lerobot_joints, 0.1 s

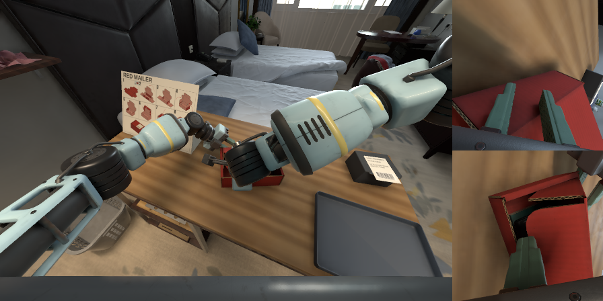R joints 136 14 -121 119 63 -67 23, 474 -38 123, 53 1 -85, 85 2 53, 0. L joints 97 9 -85 44 125 -55 15, 643 -32 54, 2 -77 -63, 2 -63 77, 30. Torso joints 421. Base. Head 0 47. Camera 186 0 528, 68 0 -73, 0 -100 0
{"right_j1.pos": 136.3, "right_j2.pos": 13.5, "right_j3.pos": -120.9, "right_j4.pos": 119.3, "right_j5.pos": 62.7, "right_j6.pos": -66.8, "right_j7.pos": 23.2, "right_grip.pos": 0, "left_j1.pos": 97.1, "left_j2.pos": 9.2, "left_j3.pos": -84.5, "left_j4.pos": 43.5, "left_j5.pos": 125.4, "left_j6.pos": -55.3, "left_j7.pos": 15.5, "left_grip.pos": 27, "t1.pos": 420.8, "forward.pos": 0.0, "left.pos": 0.0, "turn_left.pos": 0.0, "pan.pos": 0.0, "tilt.pos": 46.9}

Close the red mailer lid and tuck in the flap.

{"right_j1.pos": 136.2, "right_j2.pos": 13.5, "right_j3.pos": -121.0, "right_j4.pos": 119.2, "right_j5.pos": 62.6, "right_j6.pos": -66.8, "right_j7.pos": 23.2, "right_grip.pos": 0, "left_j1.pos": 96.9, "left_j2.pos": 9.2, "left_j3.pos": -84.6, "left_j4.pos": 43.5, "left_j5.pos": 125.4, "left_j6.pos": -55.3, "left_j7.pos": 15.6, "left_grip.pos": 27, "t1.pos": 420.5, "forward.pos": -0.1, "left.pos": 0.0, "turn_left.pos": 0.0, "pan.pos": 0.0, "tilt.pos": 46.9}
